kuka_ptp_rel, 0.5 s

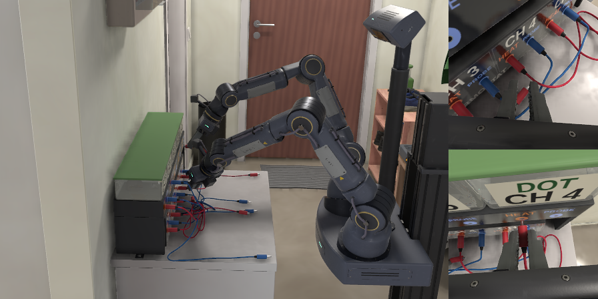R joints 2 25 13 85 -41 44 26, 619 -222 145, 57 -1 -82, -1 -100 0, 11. L joints -26 43 -7 86 20 23 -50, 599 -53 58, 43 -51 -74, -77 -64 0, 14. Torso joints 346. Base. Camera 471 1699 858, 1 -93 -36, -100 -2 1

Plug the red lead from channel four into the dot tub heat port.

R: PTP_REL {A1 -0.09, A2 1.85, A3 -0.01, A4 -2.67, A5 0.18, A6 0.69, A7 -0.79}
R: GRIP(0.0)
L: PTP_REL {A1 0.03, A2 0.06, A3 0.01, A4 -0.07, A5 0.01, A6 0.03, A7 -0.01}
